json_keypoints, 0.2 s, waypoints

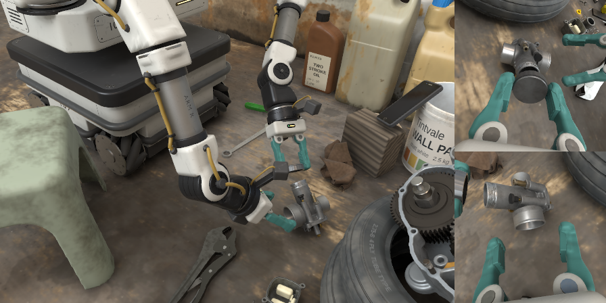R 558 -106 75, 34 66 -67, 89 -46 0, 66. L 529 -3 106, 59 -47 -66, -52 -84 13, 38. Camera 795 -548 600, -50 61 -61, 78 63 -1
{"right": {"points": [518.0, -185.3, 155.3, 520.2, -86.3, 75.0, 596.7, -125.8, 74.6]}, "left": {"points": [458.0, 52.5, 184.4, 513.9, -27.9, 109.2, 544.2, 21.2, 101.8]}}

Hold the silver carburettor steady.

{"right": {"points": [518.1, -185.3, 155.4, 520.2, -86.2, 75.2, 596.8, -125.7, 74.7]}, "left": {"points": [457.7, 52.1, 184.5, 516.0, -24.3, 108.6, 541.3, 16.8, 102.3]}}
